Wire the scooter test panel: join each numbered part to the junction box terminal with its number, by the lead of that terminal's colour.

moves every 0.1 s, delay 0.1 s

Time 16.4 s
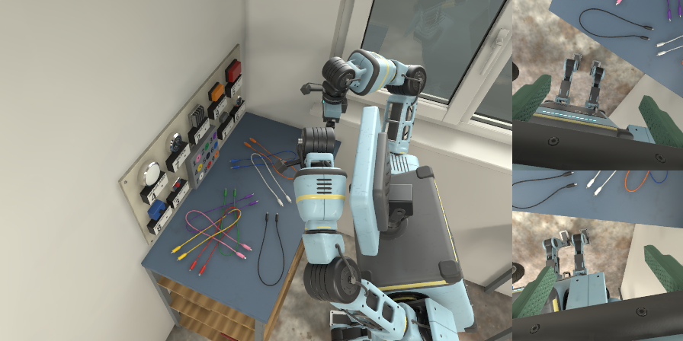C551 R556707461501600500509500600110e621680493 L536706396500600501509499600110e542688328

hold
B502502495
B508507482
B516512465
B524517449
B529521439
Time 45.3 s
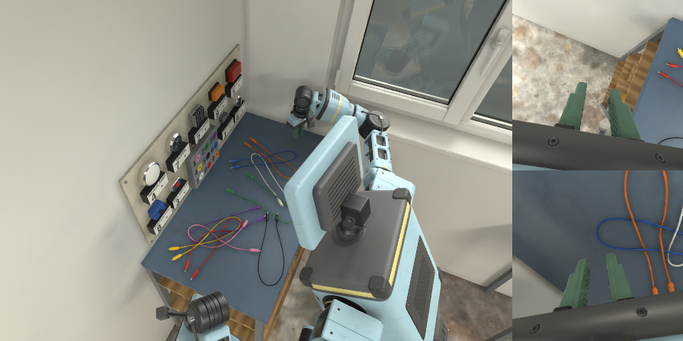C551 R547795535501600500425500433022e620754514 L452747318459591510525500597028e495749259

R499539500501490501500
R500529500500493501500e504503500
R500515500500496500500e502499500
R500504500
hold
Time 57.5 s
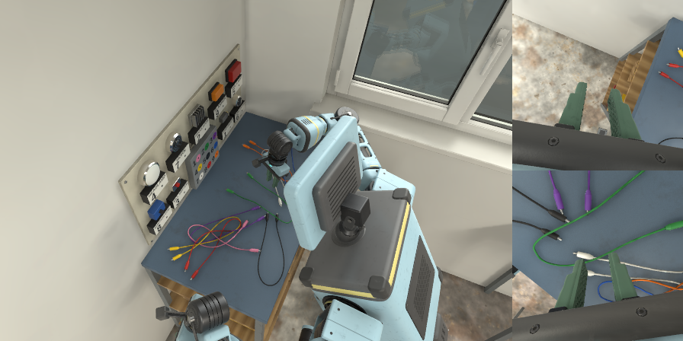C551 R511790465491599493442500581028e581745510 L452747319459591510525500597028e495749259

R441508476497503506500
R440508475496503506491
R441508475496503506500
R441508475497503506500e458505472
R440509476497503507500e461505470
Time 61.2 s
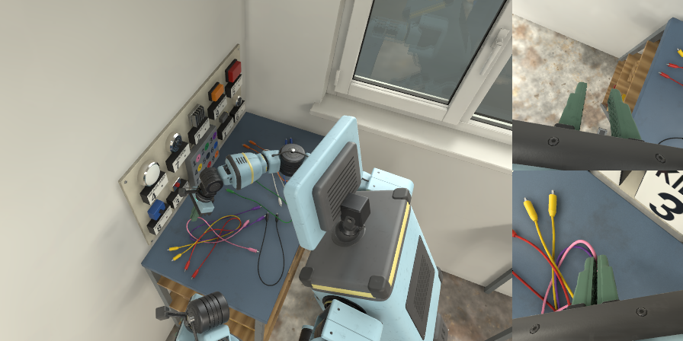C551 R441798434463591482454499589003e534751471 L452747319459590510525500597028e495749259

R513442496502500499500
R515443497503501499500
R515442496503501500500e507465497
R516443496503500499500
R517443496503500499500
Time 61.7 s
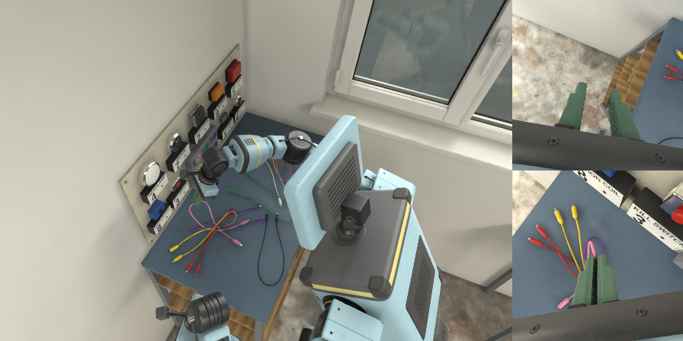C551 R449767432463592487455495589003e537733470 L452747319459591510525500597028e495749259

R517444496503501499500
R517444496504501499500
R517443495504501499500e508466480
R517444495504500499500e508466477
R517444496504500499500e508469473
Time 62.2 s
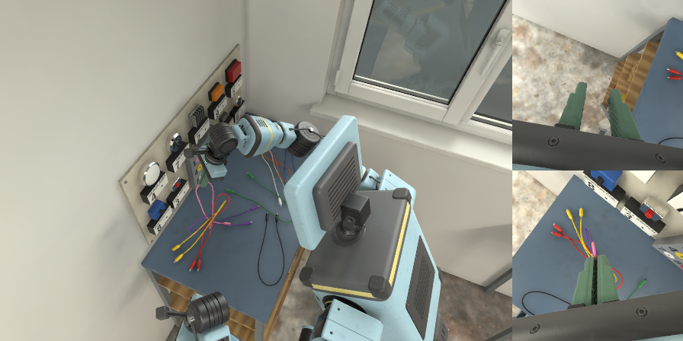C551 R458736430465593493456490589003e541716461 L452747319459591510525500597028e495749259

R516448496503501499500e507472470
R515454496503501500500
R511465497
R508475499502501500500
R504487500
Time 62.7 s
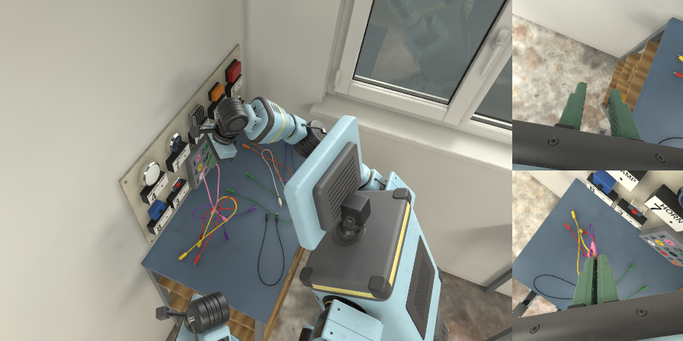C551 R465712428465594498457486589003e544705447 L452747318459590510525500597028e495749259

hold
hold
hold
hold
hold
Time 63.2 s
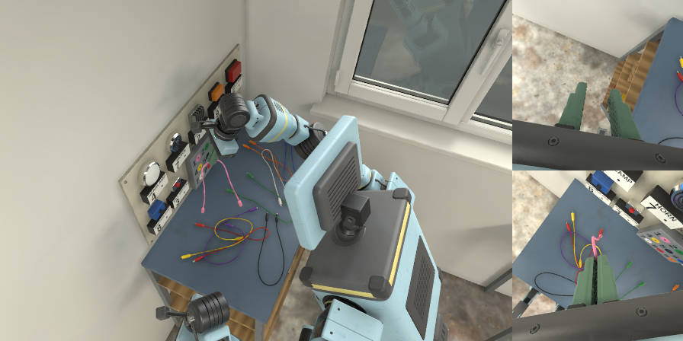C551 R466710428465594499457485589003e544704446 L452747319459591510525500597028e495749259

hold
hold
hold
hold
hold
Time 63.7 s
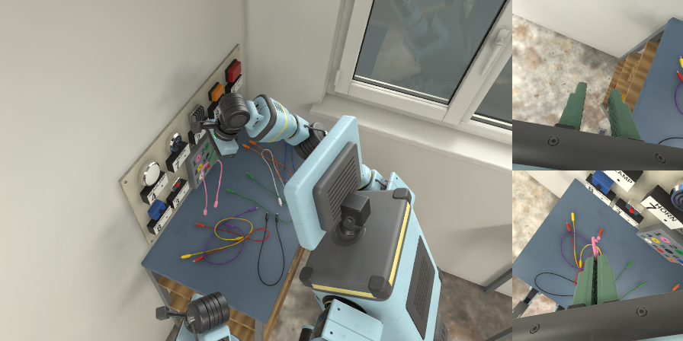C551 R466710428465594499457485589003e544704446 L452747318459591510525500597028e495749259

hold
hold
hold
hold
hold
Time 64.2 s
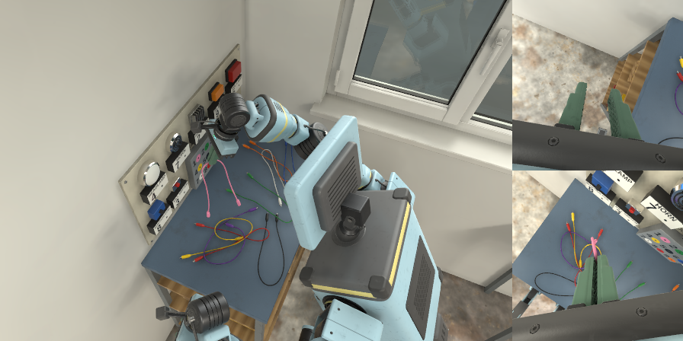C551 R466710428465594499457485589003e544704446 L452747318459591510525500597028e495749259

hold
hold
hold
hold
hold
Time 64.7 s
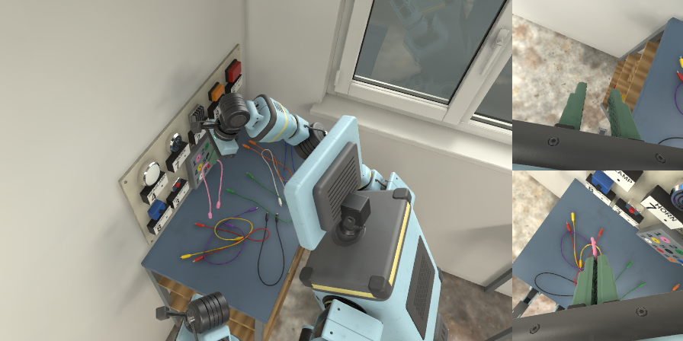C551 R466710428465594499457485589003e544704446 L452747318459591510525500597028e495749259

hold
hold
R502504490498509497500
R504509481495518495500
R504511475494522495500
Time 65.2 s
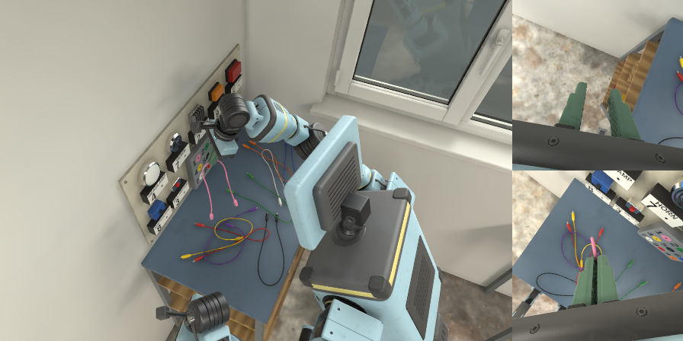C551 R466711425468595500465488593003e543704442 L452747319459591510525500597028e495749259

R505513474493524495500
R506514472491526495500
R506515470490528495500
R507515469490530496500e498502495
R507516468489530497500e499501501
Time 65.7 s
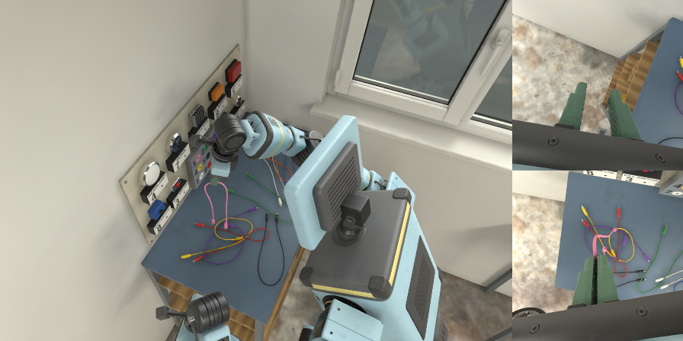C551 R469718410477597499512504599003e541707437 L452747319459591510525500597028e495749259

R507518472489529499500
R506523477490527499500
R505531485491525500500
R505537492492524500500
R507543503494520499500e499514534
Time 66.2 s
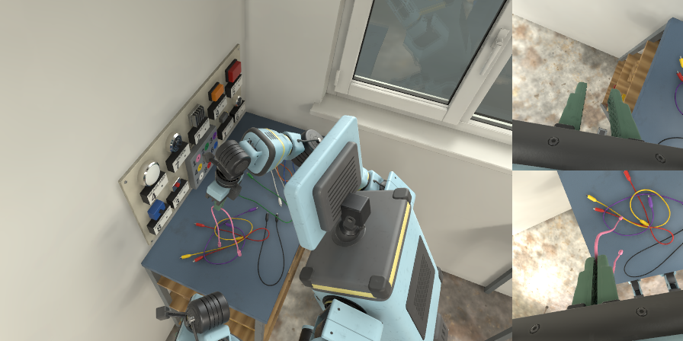C551 R473732398477597495559519578003e539711447 L452747318459590510525500597028e495749259

R507547513495516498500e501515536
R507550525497513498500
R508551533499510497500
R510549540499507496500
R511547544500506496500e511523540
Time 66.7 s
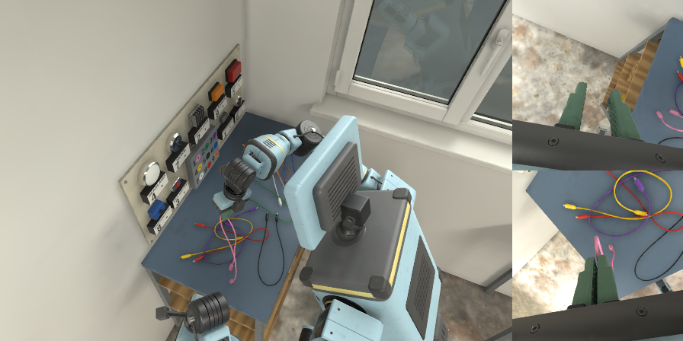C551 R477758409479598495578520559003e541722469 L452747319459591510525500597028e495749259

R512544548501504496500e515520538
R512542548501503495500e517522536
R512542549501503495500e518524534
R511542550501503495500e518523530
R512542551501503495500e520521528
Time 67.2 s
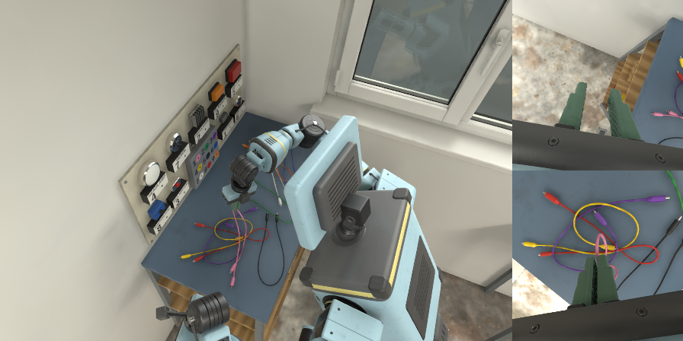C551 R484782435486599497584513553003e551734488 L452747318459591510525500597028e495749259

R513542551501502495500e521522526
R512542550501502496500e521521523
R512542549501503496500
R511538546501503496500
R510535541501502496500
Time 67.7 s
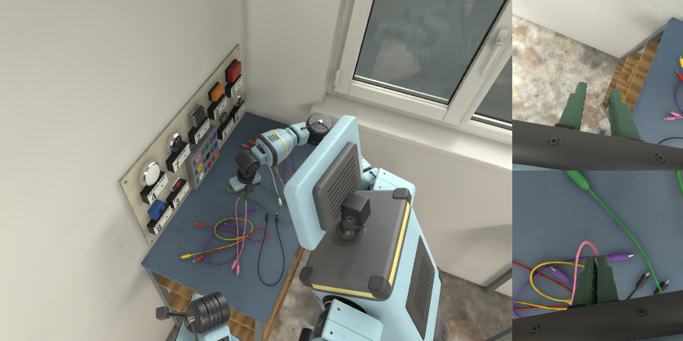C551 R490805462495600499587505549003e562746500 L452747318459590510525500597028e495749259

R508529534501502497500
R507523527501502497500
R505515519
R503510512500501499515
R501505506
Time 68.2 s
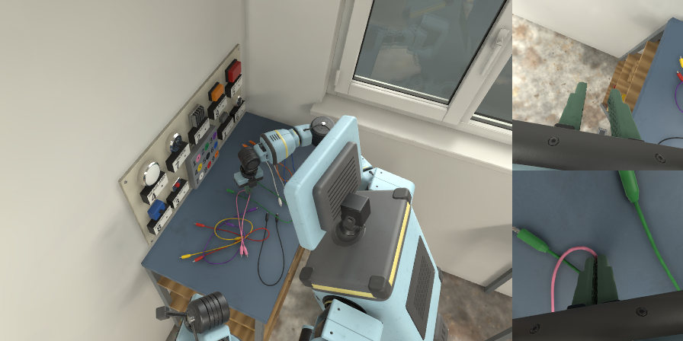C551 R494818477500600500588500547003e566752504 L452747318459590510525500597028e495749259

hold
hold
R499499500
R500491500e499491499
R500480500
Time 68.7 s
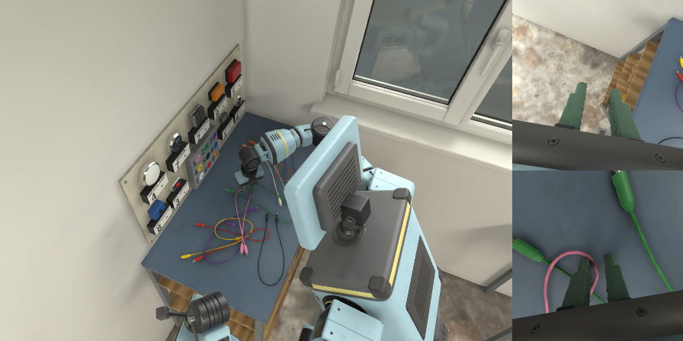C551 R494818478500600500589500546018e566751504 L452747318459591510525500597028e495749259

R499467499
R500458499
R500453500
R500454500
R500459499e501480496
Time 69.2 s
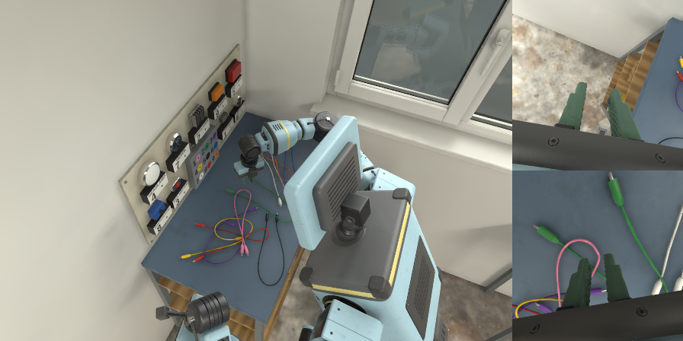C551 R494797478500600500589500546018e567742503 L452747318459590510525500597028e495749259

R500466499
R501481500
hold
hold
hold
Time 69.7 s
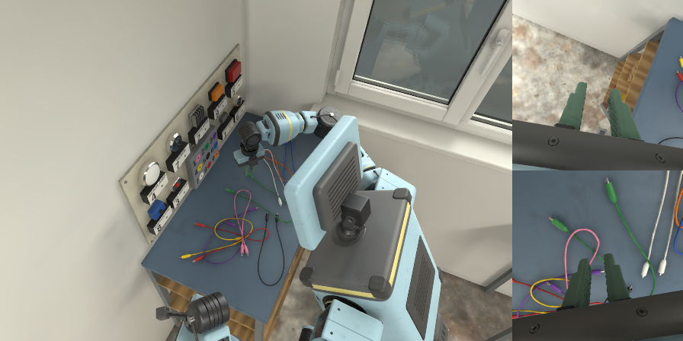C551 R494786478500600500589500546018e567738502 L452747319459591510525500597028e495749259

R500487500501500502500
R500471500503499505500
R500455499504499508500
R500444499504500510500e512475497
R500438500504500512500e513472496
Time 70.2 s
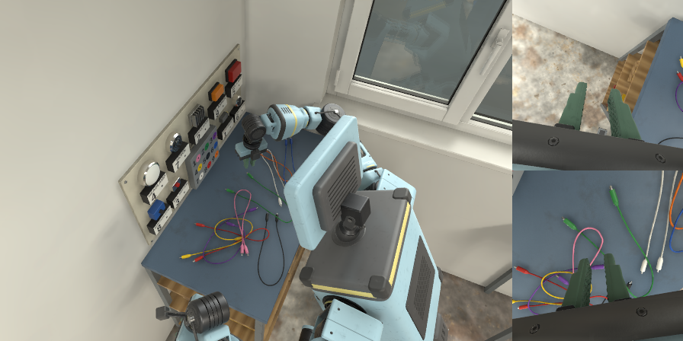C551 R494768478489599505588508547018e571730501 L452747319459591510525500597028e495749259

R501439500505500511500e511476495
R501443499505500510500e508478493
R500449499504500509500e507480493
R500459499503500508500e506484494
R500471500502500506500
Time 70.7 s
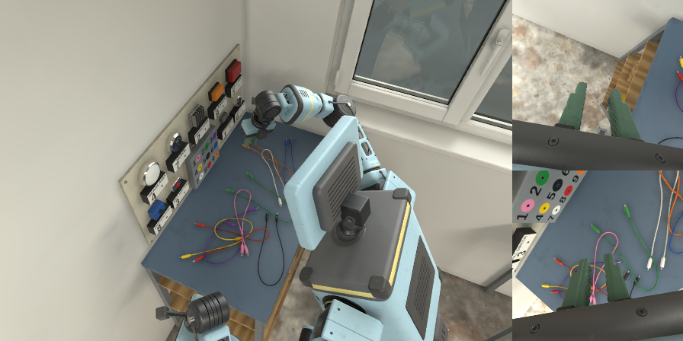C551 R494739478471595512585520548018e575718498 L452747318459590510525500597028e495749259

R500486500
hold
hold
hold
R501513503503500500510
R502527507506500501500
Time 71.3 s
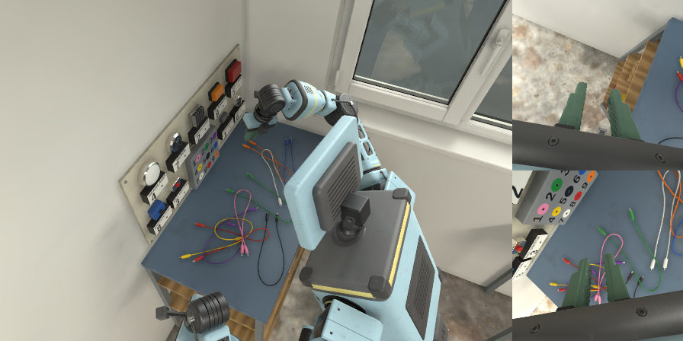C551 R495737478469594514585521549023e576718498 L452747318459590510525500597028e495749259

R503542511508500501500
R504552513510499501500e513519515
R505559514512498502500e514521515
R505559514513498502500e511521513
R505559514512498502500
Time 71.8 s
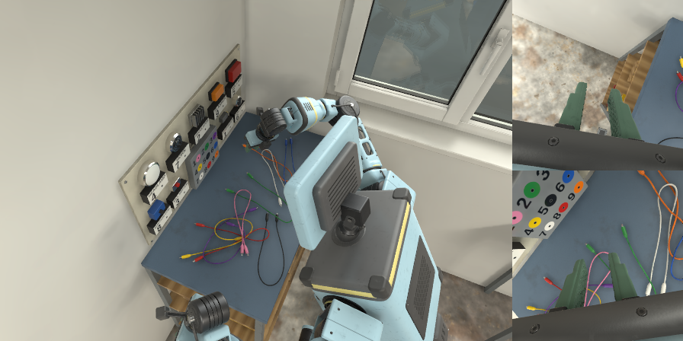C551 R497762484466589530583514553028e582729506 L452747318459591510525500597028e495749259

R504559515512498502500
R504561515513498502500
R503558515513497503500e501524506
R501555514512497503500e500521505
R499547513510497503500e497521503
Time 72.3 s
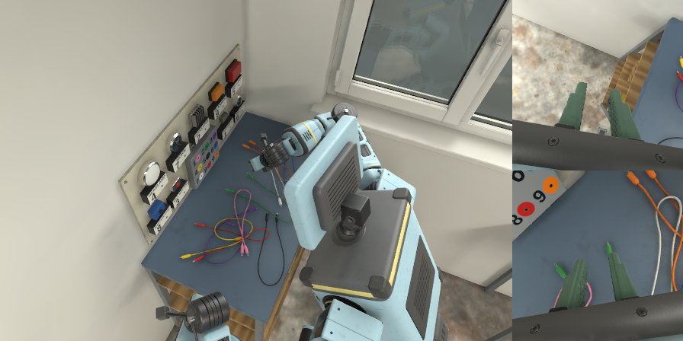C551 R499794492460578548580505559028e583742510 L452747318459591510525500597028e495749259

R497537511508498502500e494518501
R496525509506498501500e496512501
R497513505504499501500e496507500
Re499501500
R500500500
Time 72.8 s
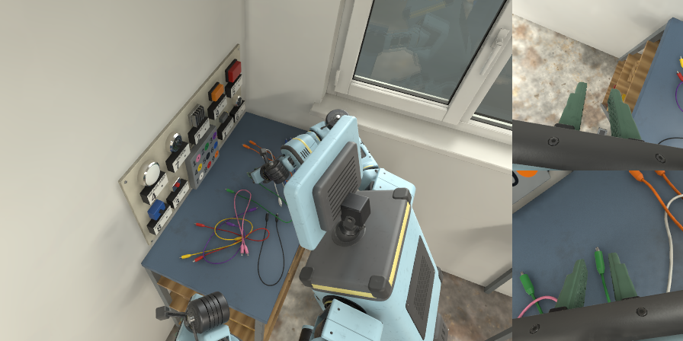C551 R497809497456571555578500562028e581748510 L452747319459591510525500597028e495749259

hold
R499502501
R496508505
R493515508
R494518507
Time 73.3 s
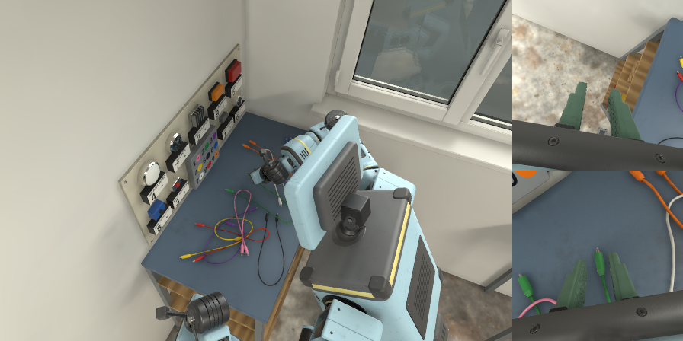C551 R496811498456571555578500562028e580749510 L452747318459591510525500597028e495749259

R497515504
R499511501
R499505500
R500502499
hold
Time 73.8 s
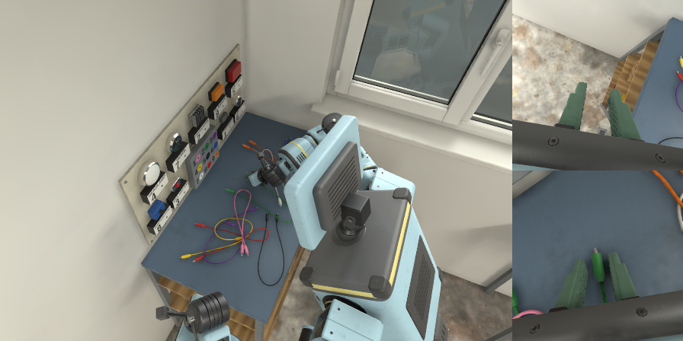C551 R495817499456571555578500562028e579752510 L452747318459591510525500597028e495749259

R500500500
R500500500500500500472
hold
R500500500
hold
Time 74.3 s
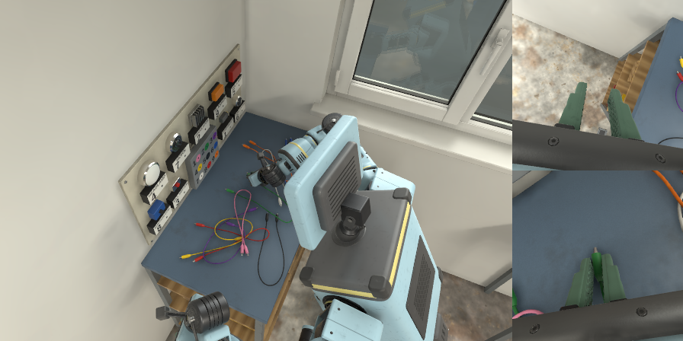C551 R495817499456571555578500562011e579752510 L452747318459591510525500597028e495749259

hold
hold
R503490496500497500500
R505478491500494500500e511488503
R500464489500491500500e513480501
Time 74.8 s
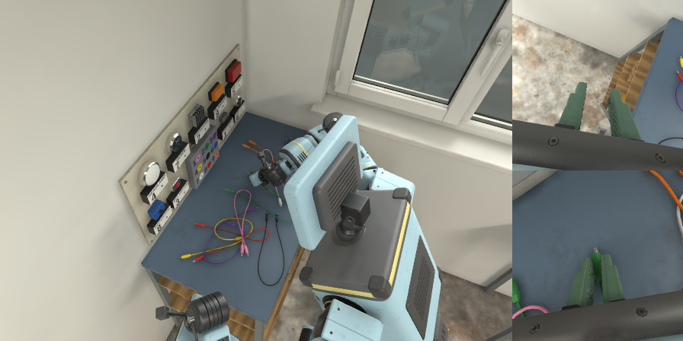C551 R496813497454571553576500566011e582750510 L452747319459591510525500597028e495749259

R492455489500489500500e509480500
R482452491500489500500e504479498
R475453494500490500500e496480495
R470454496500490500500e492479493
R468455496500491500500
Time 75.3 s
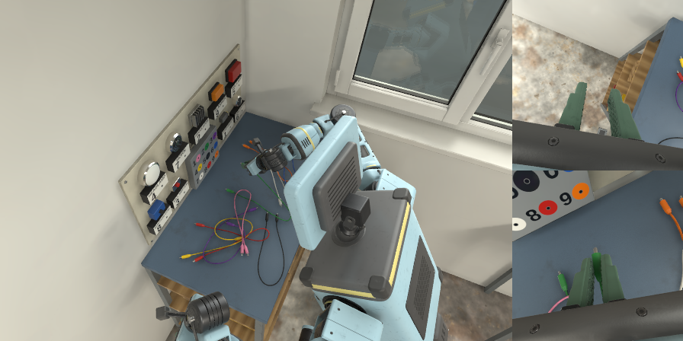C551 R486788493444571543561500579011e582739509 L452747319459590510525500597028e495749259

R466457498500491500500
R465459499500490500500
R464466501501490501500
R465474503501490501500
R472490505500492500500e486496492
